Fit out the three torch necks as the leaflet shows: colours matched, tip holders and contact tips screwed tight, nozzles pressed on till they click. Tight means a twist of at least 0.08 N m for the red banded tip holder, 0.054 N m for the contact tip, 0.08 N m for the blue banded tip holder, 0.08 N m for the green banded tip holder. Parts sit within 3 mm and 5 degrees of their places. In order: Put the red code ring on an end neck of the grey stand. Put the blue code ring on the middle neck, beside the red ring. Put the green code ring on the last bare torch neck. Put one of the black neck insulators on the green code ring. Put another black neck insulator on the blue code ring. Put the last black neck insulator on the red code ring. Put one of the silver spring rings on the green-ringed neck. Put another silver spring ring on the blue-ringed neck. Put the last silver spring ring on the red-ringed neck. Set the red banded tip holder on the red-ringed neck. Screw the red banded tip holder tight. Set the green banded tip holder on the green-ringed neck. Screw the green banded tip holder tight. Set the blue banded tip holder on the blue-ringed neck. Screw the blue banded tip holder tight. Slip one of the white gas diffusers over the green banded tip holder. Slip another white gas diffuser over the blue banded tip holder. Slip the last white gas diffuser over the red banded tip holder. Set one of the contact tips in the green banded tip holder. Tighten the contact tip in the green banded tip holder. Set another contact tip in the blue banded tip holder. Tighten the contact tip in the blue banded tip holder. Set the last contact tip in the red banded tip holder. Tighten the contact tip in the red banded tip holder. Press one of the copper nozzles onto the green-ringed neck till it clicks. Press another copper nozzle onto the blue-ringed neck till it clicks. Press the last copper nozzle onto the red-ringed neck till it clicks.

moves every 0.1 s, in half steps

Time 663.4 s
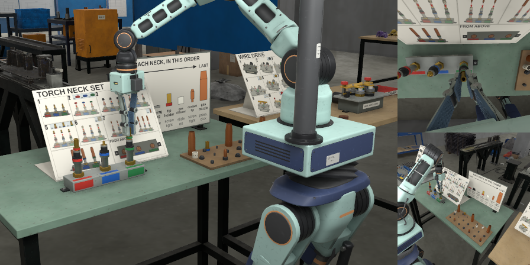C516 R448606637499600500561501580013e524494633

R501500502502546499500
R501500502502590499500
R501500502500606500500
R501498502500604500500
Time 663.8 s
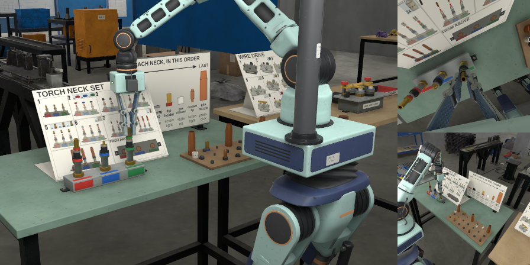C516 R448606637499600500592501539013e523492629

R501498502501606498500
R501498502501604498500
R501498502502606499500
R501498502502606499500
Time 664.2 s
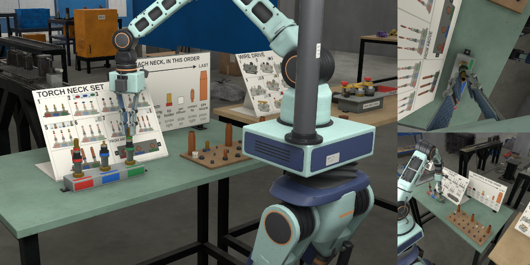C516 R448606637499600500592500461013e520489622

R501498502500606500500e485490463
R501498502500606500500
R500498500502606499500
R500498500501606498500
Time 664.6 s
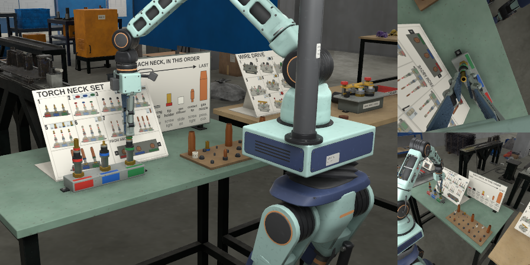C516 R448606637499600500536500407013e517487615

R500498500500604500500
R500498500500606500500
R500498500500606500500
R500498500500604500500
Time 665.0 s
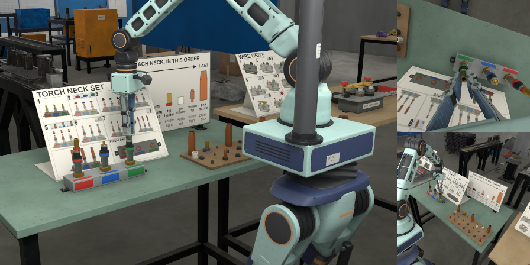C516 R448606637500600500458500409013e514487609

R499496498500604500500
R499496498500604500500
R499496498500606500500
R499496498500604500500
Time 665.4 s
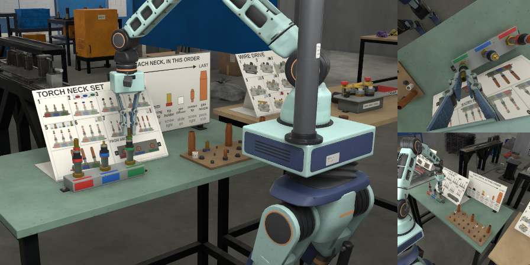C516 R448606637500600500406500466013e511487602

R499496498500606500500
R497496497500606500500
R497496497500606500500
R497496497500604500500
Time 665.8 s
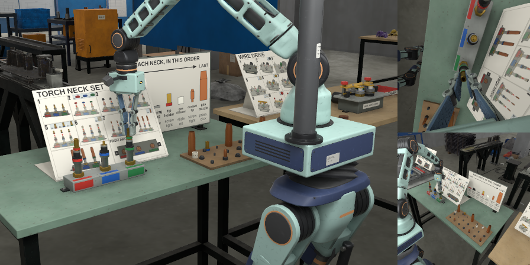C516 R448607637500600500410500544013e508489596

R497496497500604500500
R497496497501600502510
R497496497501562502508
R498496499500520500500
